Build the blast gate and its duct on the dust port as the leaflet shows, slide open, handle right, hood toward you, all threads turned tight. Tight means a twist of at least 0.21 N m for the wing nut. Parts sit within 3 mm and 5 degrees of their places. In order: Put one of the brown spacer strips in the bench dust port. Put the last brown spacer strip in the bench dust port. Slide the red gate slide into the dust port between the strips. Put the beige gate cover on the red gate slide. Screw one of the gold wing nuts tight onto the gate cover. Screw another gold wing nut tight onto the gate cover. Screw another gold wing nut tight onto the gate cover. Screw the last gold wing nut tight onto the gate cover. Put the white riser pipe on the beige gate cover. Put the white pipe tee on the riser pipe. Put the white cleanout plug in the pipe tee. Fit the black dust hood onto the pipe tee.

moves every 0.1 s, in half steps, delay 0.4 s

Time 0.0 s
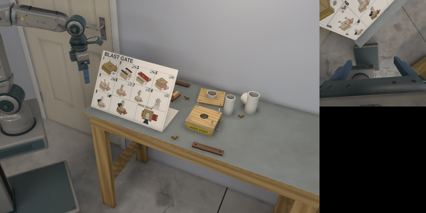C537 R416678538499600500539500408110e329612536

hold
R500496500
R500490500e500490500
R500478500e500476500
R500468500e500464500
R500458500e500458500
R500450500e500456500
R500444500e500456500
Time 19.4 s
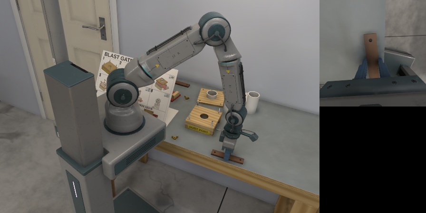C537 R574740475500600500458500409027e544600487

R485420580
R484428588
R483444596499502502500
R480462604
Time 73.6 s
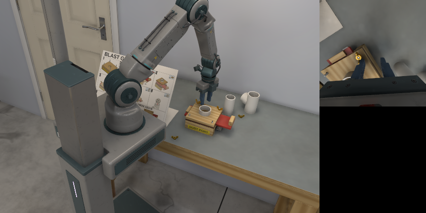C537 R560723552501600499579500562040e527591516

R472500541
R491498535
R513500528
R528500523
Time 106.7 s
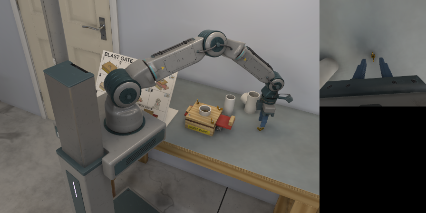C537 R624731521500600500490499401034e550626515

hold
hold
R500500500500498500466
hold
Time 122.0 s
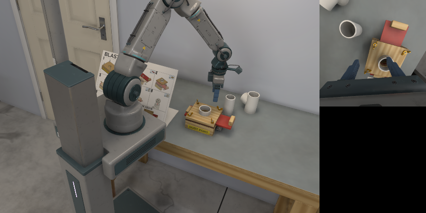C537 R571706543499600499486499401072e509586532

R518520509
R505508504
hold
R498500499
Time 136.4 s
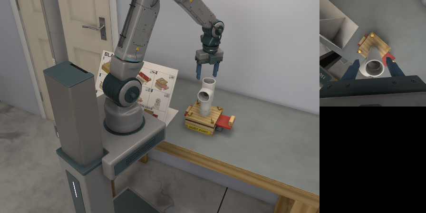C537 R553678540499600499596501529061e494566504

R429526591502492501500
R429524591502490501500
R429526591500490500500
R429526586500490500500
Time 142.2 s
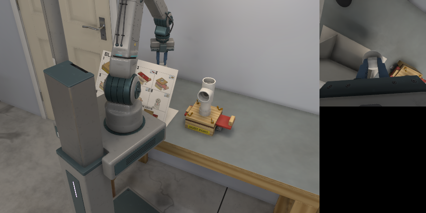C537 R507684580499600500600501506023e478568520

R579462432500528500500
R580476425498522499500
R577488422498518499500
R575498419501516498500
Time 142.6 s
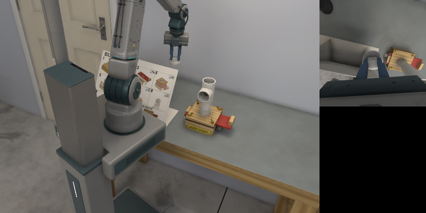C537 R523671569499600500598501479023e479565510

R574504417501514498500
R572506418498512499500e520502499
R568508423498510499500e522504504
R547514443
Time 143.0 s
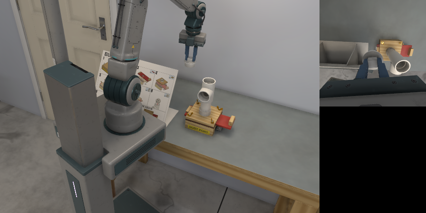C537 R539665554499600499593501463023e482563504

R525522462
R507516481500502500500
R502506494
hold
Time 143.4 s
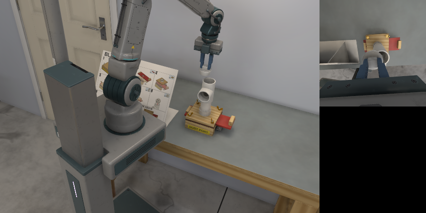C537 R553667537499600500589501454023e486564503

hold
R499508504498498499500
R497518503
R497520501
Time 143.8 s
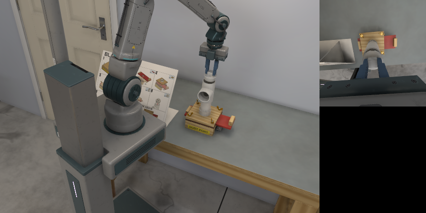C537 R557670532499600500588501453023e488564503

R498518499
R500524500
R500528500
R500520500
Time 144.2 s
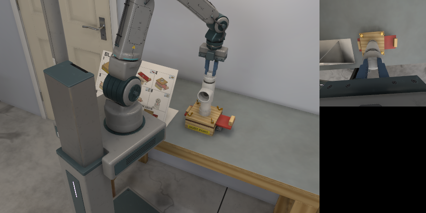C537 R556671532500600499589500454023e489565504

hold
hold
hold
R500504500499500502516
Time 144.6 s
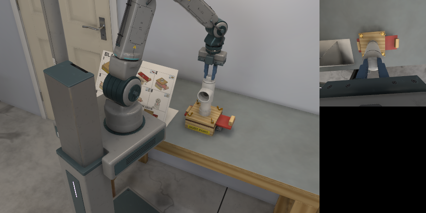C537 R556676532500600499589500454023e491566506

hold
hold
hold
hold
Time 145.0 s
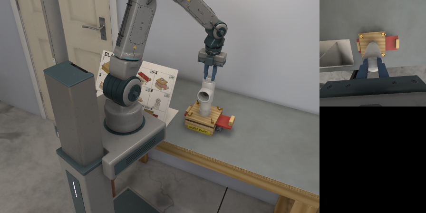C537 R556677532500600500589500454023e491566506

hold
R503478510
R503458527500502500503
R499460559501504503500
R492478589503508508520
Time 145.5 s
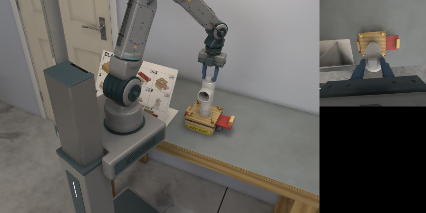C537 R556677532499600499589501454039e491566507

R472506603508520518500
R447528600511532528517
R432542590512540537500
R425548585510542540500
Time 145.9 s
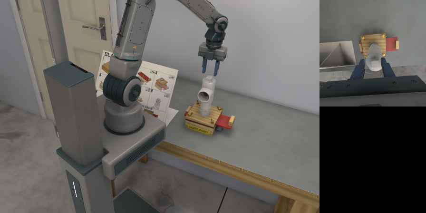C537 R556671538499600500588501452042e490566507

R424550582510542542500
R422550582507540543500e527536547
R424548582505540544500e530542552
R424550582501538548500
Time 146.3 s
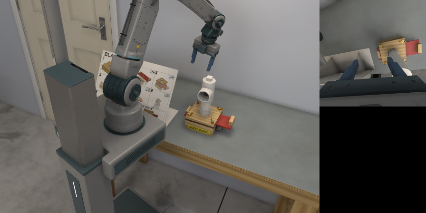C537 R547675558482598508575519437076e494570516

R425548581499538549500
R425548579499536549500
R425546581496534550500
R426546581494530551500
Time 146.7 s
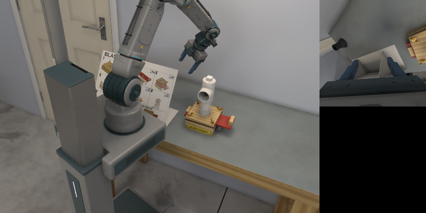C537 R532685576458588521545540420076e500578526

R426544581491528552500
R427544579488526553500e529582554
R427544579486524554500e524590554
R429544580486522554500e523598552
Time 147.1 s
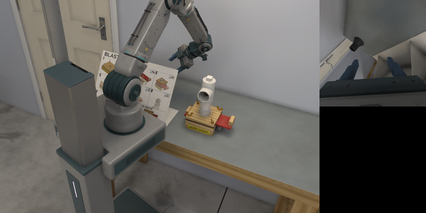C537 R517695593437570532508548412076e508589536

R429544580486518554500
R430544578483516556500
R432544577483512556500
R436542572485510550500
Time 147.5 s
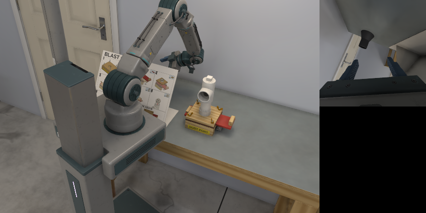C537 R501704609421547540476537410076e514606547

R447538555489506534500
R459530536493504519500
R477518517
R492508505
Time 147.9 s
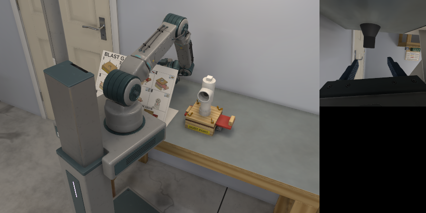C537 R487713626413519545457512411076e517629556

hold
hold
R482514508502500501500
R464526516
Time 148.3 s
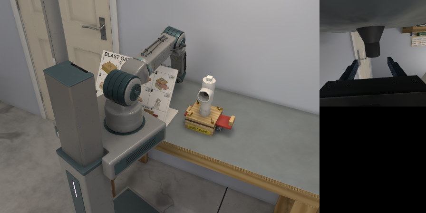C537 R478720635412507546453500411076e515643561

R456534520
R462530520e477530515
R468528516e475526514
R474524513
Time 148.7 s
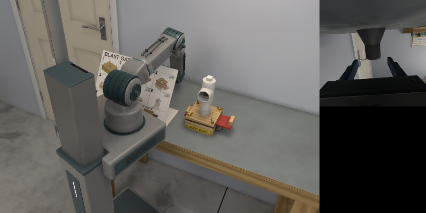C537 R476721636412506547453500412076e515644561

R483516506
hold
hold
R500500500500500500461
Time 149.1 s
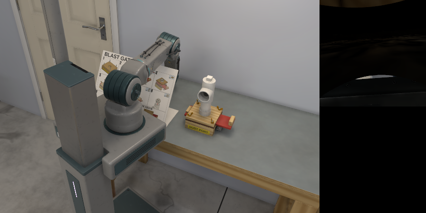C537 R468728640412506547453500412076e510650564

hold
hold
R500500500
hold
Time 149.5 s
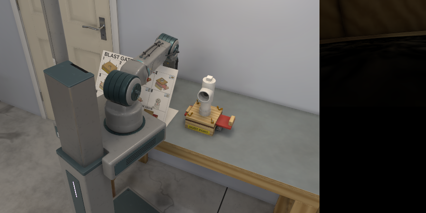C537 R467729640412506547453500412076e509652565

hold
R502476494497500501500
R507448488496500500500
R518422470490500503500
R527412452484500503500
R533408442480500503500
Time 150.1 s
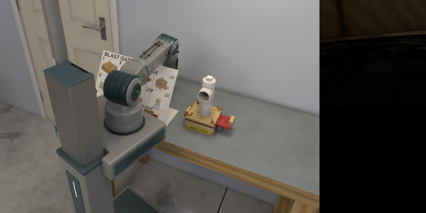C537 R467729640412506547453500412047e509652565

R533406440479500505500e506388462
R533408440479500505500
R533406442479500505500
R533406440479500505500
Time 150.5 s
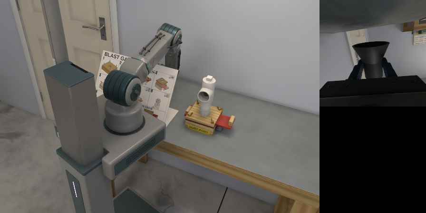C537 R470715635412508547452493412047e512636561

R533406440481500506500
R533406440481500506500
R533406440479500505500
R533406440480502503500
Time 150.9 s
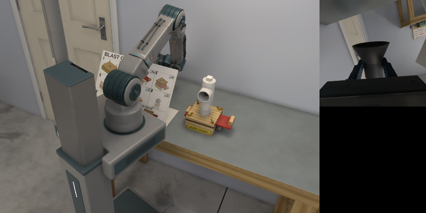C537 R476698624412512547452481415047e513613552

R533406440480502503500
R536410439479502505500e468434437
R538416433476502506500
R544432423473504505500
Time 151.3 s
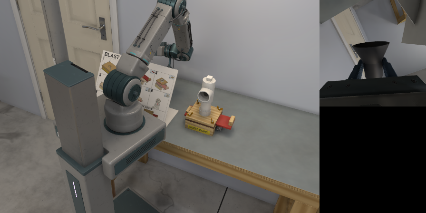C537 R483679612413516546452467419047e511595540

R550448412470504506500
R556472404467504507500
R558490402466506506500
R560500399466508506500
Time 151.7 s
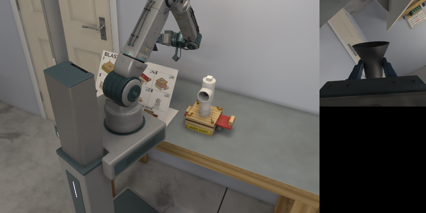C537 R491658597413521545451451428047e505580526

R559502396466508506500
R559504396466508506500
R560504399464508506500
R560504399464508506500
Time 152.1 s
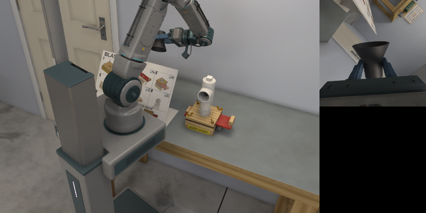C537 R501651578414527543450435443047e502573514

R560502399464510506500
R560504397466510504500
R559504396466510504500
R560504397466512504500
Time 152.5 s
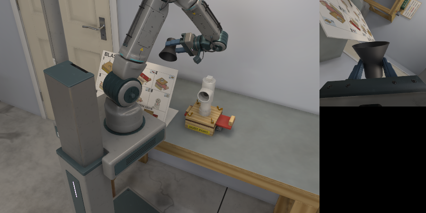C537 R513651556416534542451421464047e504571507

R560504399466512504500
R560512399466512504500
R556524402466512504500
R548554420473510503500
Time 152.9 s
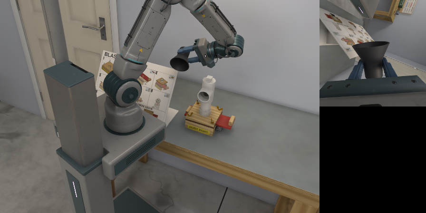C537 R524652538417540539452414485047e507571502

R535584443480508501500
R518606468
R507614488496500500500
R501616498
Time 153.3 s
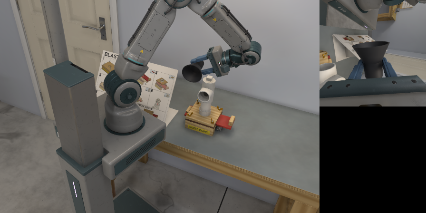C537 R537654514420547537455412514047e514574499

R501610503
R507582511
R510552519
R507524515
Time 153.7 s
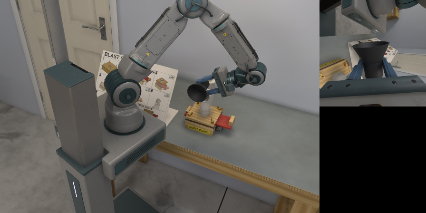C537 R541674506420549535457413523047e527584501

hold
hold
hold
R506498513500502500500
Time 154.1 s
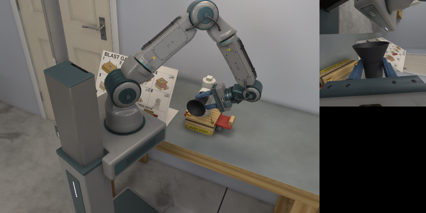C537 R542690508420549535457413523047e536595505

R509498522500504500500
R509498522
R507500515
R506500513
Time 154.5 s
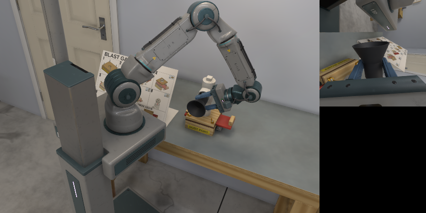C537 R543692509420549535456413523047e536595505

R508500514
R507498515
R509498516
R509500516
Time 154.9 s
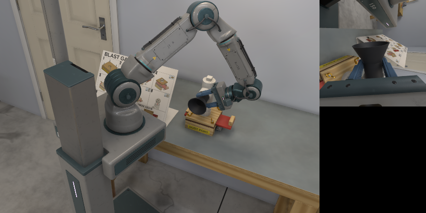C537 R544692513421550536457413524047e536596506

R507500515
hold
R501500503
hold
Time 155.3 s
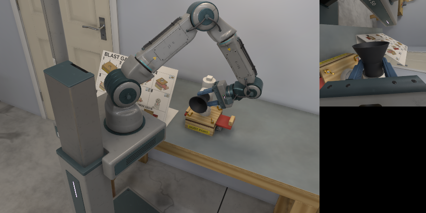C537 R546692516421550536457413524047e536596508

hold
R500498500500500500538
hold
R500500500
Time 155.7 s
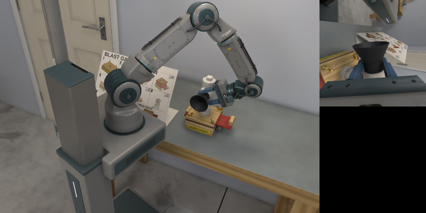C537 R547692518421549536457413524047e537597508

hold
hold
hold
R516490491
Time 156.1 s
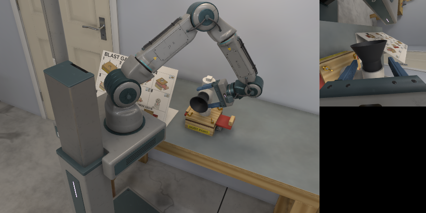C537 R547692518421549536457413524085e537597508

R534478485
R546472479499500497500
R550472476498500495500
R561468463494500487500
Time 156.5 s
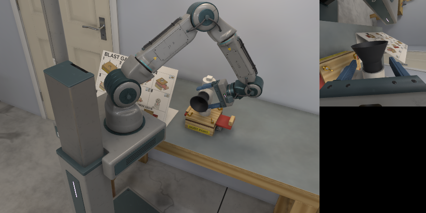C537 R547692518421549536457413524085e537597508

R575464449491500478503
R584462442487500472500
R581464443487500472500
R569470453488500474500
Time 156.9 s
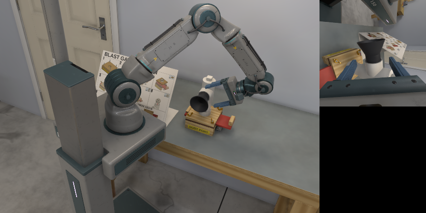C537 R557686513422552535454415525085e538597506

R552476464491500479500
R527486478
R509496493500500496503
hold
